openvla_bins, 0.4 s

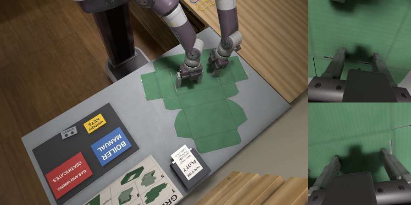R 176 -103 859, 7 48 87, -97 23 -5, 94. L 310 -180 895, -3 34 94, -23 -92 32, 60. Base. Camera 1607, 3 -34 -94

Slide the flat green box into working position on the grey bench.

112 120 131 129 117 113 255 104 110 136 128 121 107 163 128 128 128
